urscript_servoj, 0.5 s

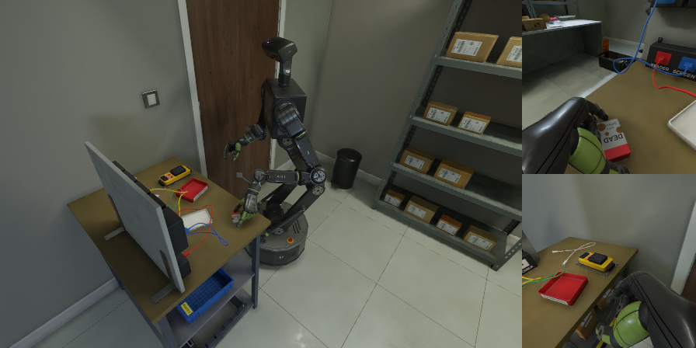R joints 10 4 -72 125 -37 -93 109, 321 95 121, 38 59 -71, 85 -53 1, 19, tips 15 23 124, 15 71 125, 6 43 74, -10 41 66, -21 39 59. L joints -33 22 13 126 -19 -72 117, 306 455 16, 58 6 -81, 10 -99 0, 54, tips 15 0 125, 15 -94 126, 7 -44 73, -10 -40 64, -21 -39 59. Torso joints 458. Base. Camera 336 1299 909, -13 -79 -60, -99 14 3
servoj([0.1754, 0.0780, -1.2569, 2.1861, -0.6457, -1.6281, 1.9098]) # right
rq_move(205) # right
set_thumb([0.015, 0.023, 0.124]) # right
set_index([0.015, 0.071, 0.125]) # right
set_middle([0.006, 0.043, 0.074]) # right
set_ring([-0.010, 0.041, 0.066]) # right
set_little([-0.021, 0.039, 0.059]) # right
servoj([-0.5740, 0.3877, 0.2286, 2.1930, -0.3293, -1.2489, 2.0364]) # left
rq_move(111) # left
set_thumb([0.015, 0.000, 0.125]) # left
set_index([0.015, -0.094, 0.126]) # left
set_middle([0.007, -0.044, 0.073]) # left
set_ring([-0.010, -0.040, 0.064]) # left
set_little([-0.021, -0.039, 0.059]) # left
set_torso([0.458])
set_base([0.000, 0.000, 0.0000])

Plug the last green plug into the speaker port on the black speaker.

rq_move(206) # right
servoj([-0.5909, 0.4171, 0.2570, 2.2731, -0.2848, -1.3185, 2.0164]) # left
set_thumb([0.015, 0.001, 0.125]) # left
set_middle([0.007, -0.043, 0.073]) # left
set_ring([-0.010, -0.040, 0.066]) # left
set_base([0.000, 0.000, -0.0003])
